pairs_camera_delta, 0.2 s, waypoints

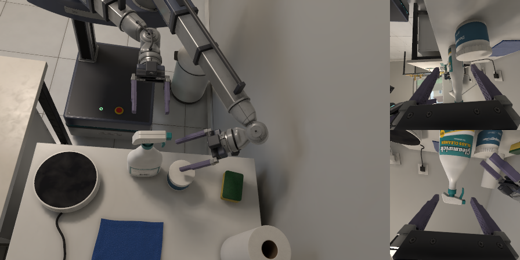R -125 -59 802, 6 93 -37, 98 2 22, 80. L -41 77 879, -93 28 25, 16 90 -41, 80. Camera 914, 20 -44 -88

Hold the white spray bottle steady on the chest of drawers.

R: position x=-2 y=+3 z=+5 rotation rx=-0.2 ry=+0.0 rz=-0.1 | L: position x=-2 y=+3 z=+5 rotation rx=+0.0 ry=-0.2 rz=+0.1
